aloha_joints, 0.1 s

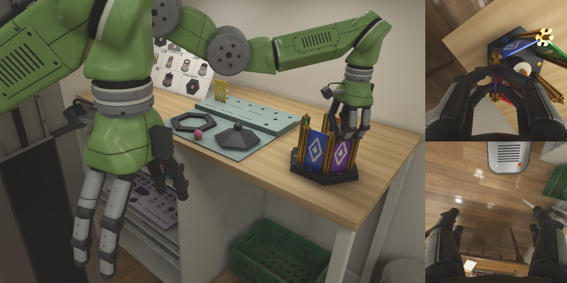R joints -11 -52 90 80 105 165 26, 362 -140 225, 0 0 -100, 0 100 0, 126, tips 18 -74 147, 18 74 147, -18 74 147, -18 -74 147. L joints 28 25 24 55 132 132 58, 546 440 129, -1 0 -100, -70 72 0, 1, tips 18 8 146, 18 -9 146, -18 -9 146, -18 8 146. Torso joints 841. Base. Camera 586 -384 501, -40 79 -46, 89 45 1
[0.480, 0.432, 0.422, 0.963, 2.302, 2.300, 1.020, 0.01, 0.018, 0.008, 0.146, 0.018, -0.009, 0.146, -0.018, -0.009, 0.146, -0.018, 0.008, 0.146, -0.200, -0.905, 1.576, 1.394, 1.828, 2.880, 0.457, 1.00, 0.018, -0.074, 0.147, 0.018, 0.074, 0.147, -0.018, 0.074, 0.147, -0.018, -0.074, 0.147, 0.841, 0.000, 0.000, 0.000]

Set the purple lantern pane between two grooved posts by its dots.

[0.480, 0.433, 0.420, 0.963, 2.304, 2.297, 1.022, 0.06, 0.018, 0.012, 0.146, 0.018, -0.013, 0.146, -0.018, -0.013, 0.146, -0.018, 0.013, 0.146, -0.200, -0.905, 1.577, 1.393, 1.828, 2.880, 0.457, 1.00, 0.018, -0.074, 0.147, 0.018, 0.074, 0.147, -0.018, 0.074, 0.147, -0.018, -0.074, 0.147, 0.841, 0.000, 0.000, 0.000]
